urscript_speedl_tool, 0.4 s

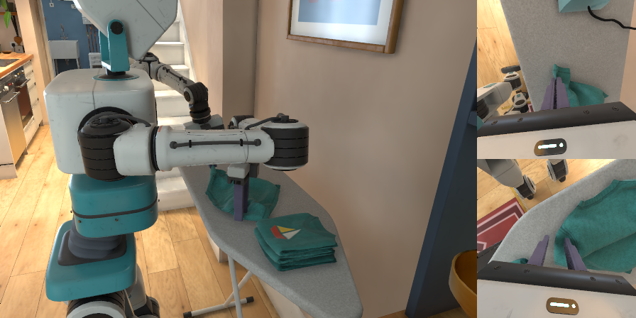R 18 529 889, -1 100 -1, 28 1 96, 40. L -83 487 1147, 19 98 7, 92 -20 32, 3. Base. Camera 1434, 1 38 93, 100 -2 0

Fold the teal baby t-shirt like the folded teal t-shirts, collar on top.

speedl(in_tool([-0.002, 0.000, 0.018, -0.02, 0.01, 0.00]), a=5) # right
rq_move(176) # right
speedl(in_tool([0.000, 0.000, 0.000, 0.00, 0.00, 0.00]), a=5) # left
rq_move(253) # left
set_base([0.000, 0.000, 0.000])
